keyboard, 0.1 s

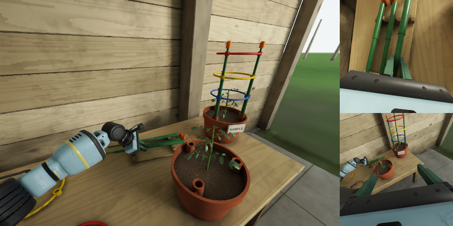R 401 -19 -56, -12 43 90, 99 -2 14, 110. L -133 453 504, 45 79 42, 25 34 -91, 15. Base. Head 6 26. Camera 1183, 0 44 90, 100 0 0

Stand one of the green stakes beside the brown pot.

L> d4 r22 w1 i2 e3 j4 x15
